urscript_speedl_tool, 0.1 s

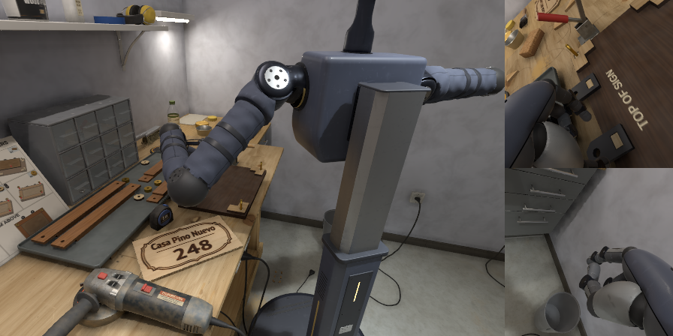R 574 449 1295, 0 100 0, -46 0 89, 0, tips 33 78 94, 29 109 122, 5 40 64, -10 38 59, -22 37 54. L -205 507 948, 1 100 0, -27 0 -96, 30, tips 15 -16 124, 15 -78 125, 7 -43 74, -10 -40 66, -21 -39 59. Base. Camera 586, 2 45 90, 100 -4 0

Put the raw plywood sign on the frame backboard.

speedl(in_tool([0.000, 0.000, 0.000, 0.00, 0.00, 0.00]), a=5) # right
rq_move(255) # right
set_thumb([0.000, 0.000, 0.000]) # right
set_index([0.000, 0.000, 0.000]) # right
set_middle([0.000, 0.000, 0.000]) # right
set_ring([0.000, 0.000, 0.000]) # right
set_little([0.000, 0.000, 0.000]) # right
speedl(in_tool([0.000, -0.003, -0.166, 0.00, 0.00, 0.00]), a=5) # left
rq_move(174) # left
set_thumb([0.000, 0.000, 0.000]) # left
set_index([0.000, 0.000, 0.000]) # left
set_middle([0.000, 0.001, 0.011]) # left
set_ring([0.000, 0.000, 0.000]) # left
set_little([0.000, 0.000, 0.000]) # left
set_base([0.000, 0.000, 0.00])
